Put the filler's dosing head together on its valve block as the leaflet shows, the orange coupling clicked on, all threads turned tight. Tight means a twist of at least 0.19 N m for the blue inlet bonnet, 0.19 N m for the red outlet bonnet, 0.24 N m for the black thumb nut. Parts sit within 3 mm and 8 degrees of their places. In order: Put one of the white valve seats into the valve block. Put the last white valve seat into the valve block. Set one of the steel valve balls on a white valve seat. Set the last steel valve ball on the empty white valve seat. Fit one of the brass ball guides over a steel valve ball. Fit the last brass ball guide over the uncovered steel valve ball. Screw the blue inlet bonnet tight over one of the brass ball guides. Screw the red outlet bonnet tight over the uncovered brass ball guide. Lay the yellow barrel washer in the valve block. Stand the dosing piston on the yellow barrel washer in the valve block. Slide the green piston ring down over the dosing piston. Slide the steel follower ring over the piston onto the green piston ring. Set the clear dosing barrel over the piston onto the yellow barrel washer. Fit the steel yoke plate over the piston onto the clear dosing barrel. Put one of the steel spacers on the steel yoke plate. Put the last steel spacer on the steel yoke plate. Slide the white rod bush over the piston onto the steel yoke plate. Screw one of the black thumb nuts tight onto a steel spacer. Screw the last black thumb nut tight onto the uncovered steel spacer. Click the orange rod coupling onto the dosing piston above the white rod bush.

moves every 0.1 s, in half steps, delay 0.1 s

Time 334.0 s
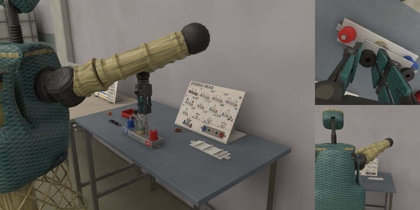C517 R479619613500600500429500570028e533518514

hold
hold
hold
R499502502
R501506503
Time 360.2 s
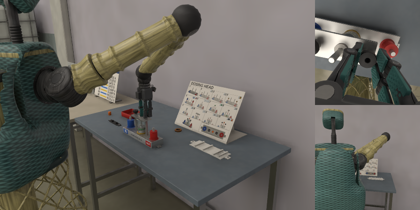C517 R480624613499600500535501406029e526501522

R503496502499604497500e485472514
R503496502498604496500e486474515
R503496502497602498500
R503496502498572499500
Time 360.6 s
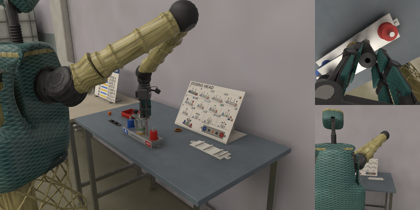C517 R480624613499600501459500409029e523496525

R504496500498532499500e492488505
R503496502
hold
hold
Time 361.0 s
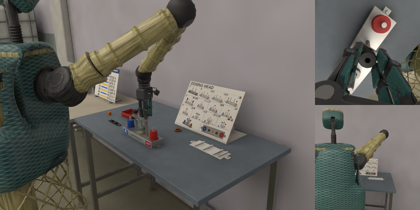C517 R480624613499600501439500421029e522494526

R503494502498502499500
R503494502498508499500
hold
R502494501498502499500
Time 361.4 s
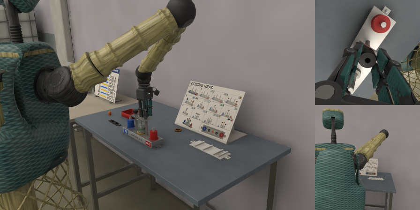C517 R480624613499600501436500423029e522494526

hold
hold
R502494501498500499510
hold
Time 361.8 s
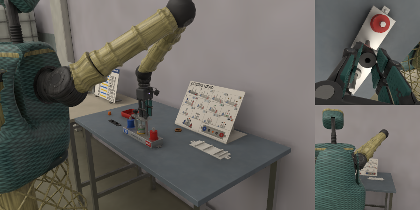C517 R480624613499600501435500424029e522494526

hold
R500498500498498499500
R500502500498494499500
R500502500500480500500e505508496
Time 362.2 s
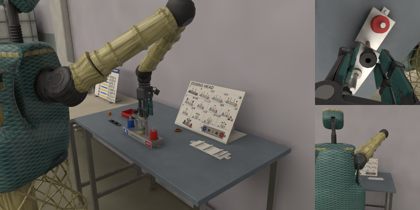C517 R481623613500600500437500423039e522493526

R498502499500458500500e510518492
R498500499500428500500
R500500500500406500500e513524489
R499500502500396500500e516526489
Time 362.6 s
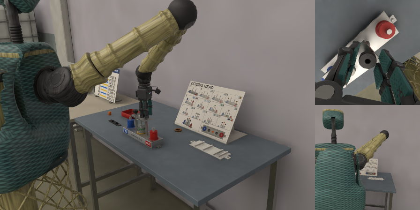C517 R481624613500600500481500402039e524497524

R497500501500394500500e515526490
R498500499500394500500
R498500499499394502500e511522490
R499500502499394502500
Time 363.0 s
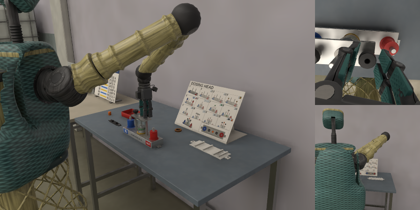C517 R480624613500600500556500417039e527502522

R499500502500396500500e510520492
R500500500500396500500
R498500499500394500500e510518492
R497498501500394500500
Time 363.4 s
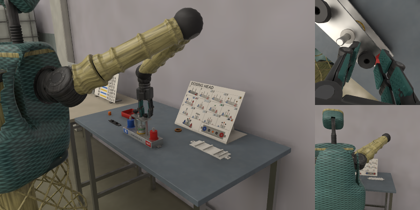C517 R481624613500600500598500482039e529506521

R498500499500396500500e507516492
R499500502500394500500
R500500500500394500500e507518492
R500498500500394500500
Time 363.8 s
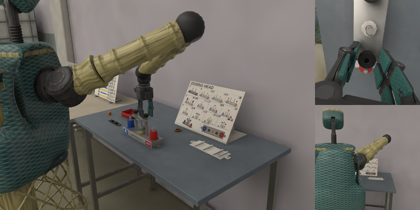C517 R481624614500600500582500557039e530509520

R498500499499394502500e507516492
R497498501499394502500
R499500502500394500500e507512492
R500500500500396500500
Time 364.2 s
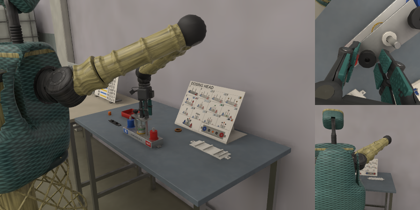C517 R481624614500600500518500598039e531512519

R498500499500396500500e506514494
R497498501500394500500
R497500501499394502500e506512494
R500500500499394502500
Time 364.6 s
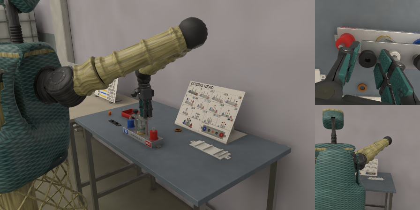C517 R481624613500600500451500587039e532513518

R500500500500396500500e506514494
R499498502502396501500
R497500501499406502500
R500500500500440500500
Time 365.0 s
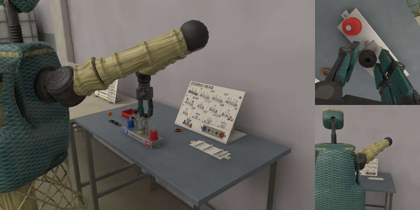C517 R481624613500600500404500529039e533516517

R500500500500474500500
hold
hold
R497500501500500500485
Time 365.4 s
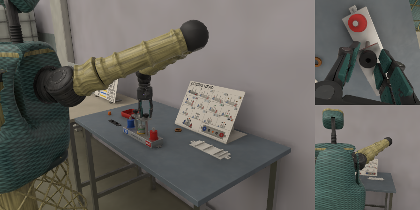C517 R481624613500600500400500510039e533516517

hold
hold
hold
hold
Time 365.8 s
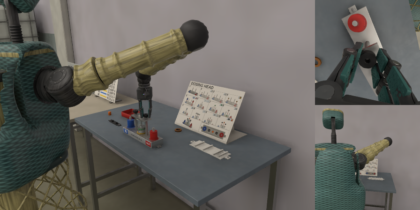C517 R480624613500600500400500510029e533516517

R500498500500530500494e501506498
R500498500500572500500
R500498500501598498500e497492501
R499498502501604498500
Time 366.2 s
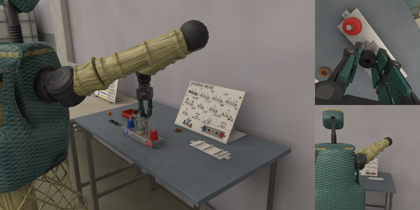C517 R480624613500600500414500551029e533516517

R499498502501604498500e496490502
R499498502499604497500
R500498500499604497500e496488502
R500498500499604497500
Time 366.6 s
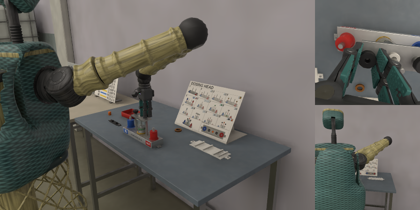C517 R480624613499600500475499597029e532514518

R500498500498604499500e496488507
R501498503498604499500
R501498503498604499500e495486509
R499498502498604499500e488474512
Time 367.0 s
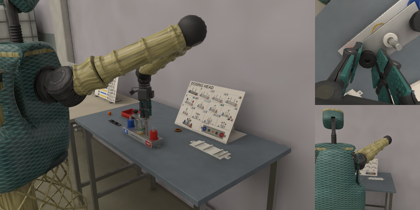C517 R480624613499600501550500587029e531511518

R501496503498604499500e477450523
R502496501498604499500
R501496503498604499500e484468516
R502496501498604499500
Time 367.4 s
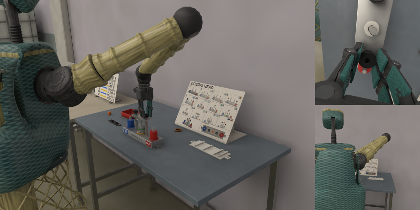C517 R480624613500600501593500536029e528504521

R502496501498604499500e488478512
R501496503498604499500
R501496503498604499500e490480513
R501496503498604499500
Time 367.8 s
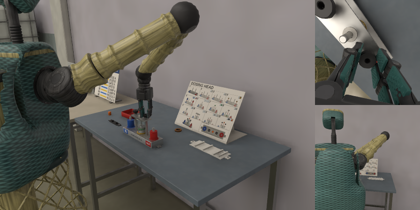C517 R480624613499600500588500452028e525498524

R502496501499604497500e486472512
R502496501499604497500
R502496501499606497500e482470515
R502496501499604497500
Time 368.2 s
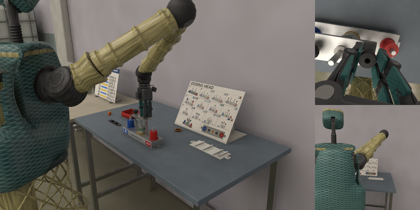C517 R480624613499600500529501404028e522493527

R502494501499604497500e477466519
R502494501499584497500
R502494501498548499500
R503494502498520499500
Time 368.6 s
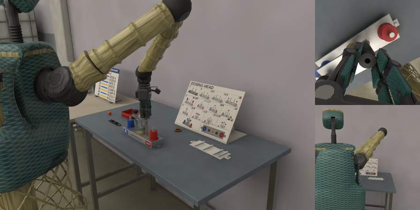C517 R480624613499600500473500404028e518488529

hold
hold
R502494501498504499510
hold
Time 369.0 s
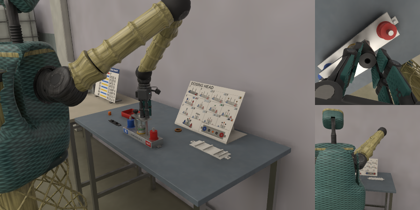C517 R480624613499600500470500405032e518488530

R502496501
hold
hold
hold
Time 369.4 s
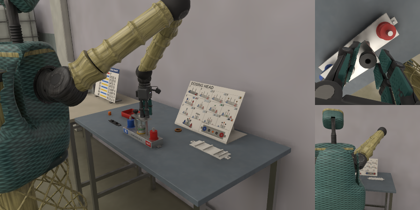C517 R481624613500600500469500405039e517487530

R497486501
R497470501e497494477
R497452501e496490467
R495444504500498500497e493484470
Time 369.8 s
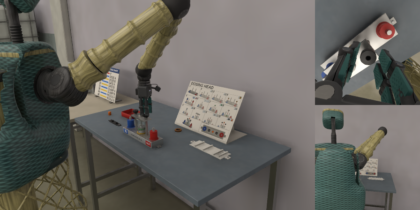C517 R480620613500600500469500405039e517486528

R488454521500496500500e488482497
R476474539500494500500e486486531
R464490564500492500500e483488571
R454498584500488500500e479492597
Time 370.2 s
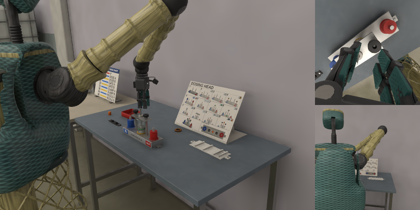C517 R476611621500600500473500404036e514482532

R448506595500488500500e476498609
R447510596500488500500e473506610
R445516595502486501500e470512608
R444522597502486501500e467518609
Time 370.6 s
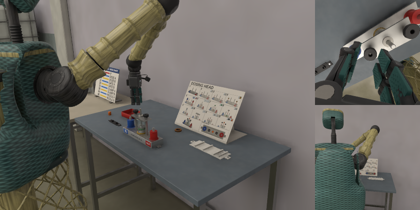C517 R464613641500600499483499402036e507483556

R444526597502486501500e467524606
R446530598503486499500e466528603
R448532595503486499500e463532599
R447532592502488501500e464538595
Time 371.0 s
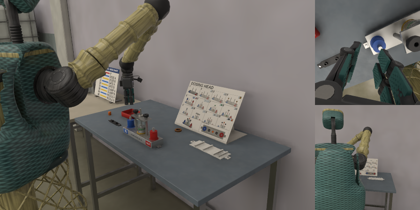C517 R453619659500600499492499400036e501487573

R447532592502488501500e462542589
R448532595503486499500e459544587
R448532595503486499500e456546585
R447532596502486501500e456550581
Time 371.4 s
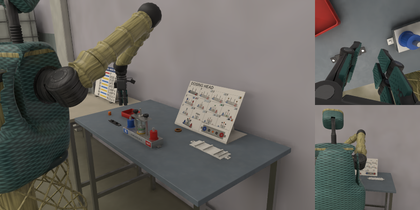C517 R440626681500600499502499400036e490498597

R445532595502488501500e453554579
R448532595501488498500e450554575
R448532595503486499500e447558573
R448532595503486499500e445560567
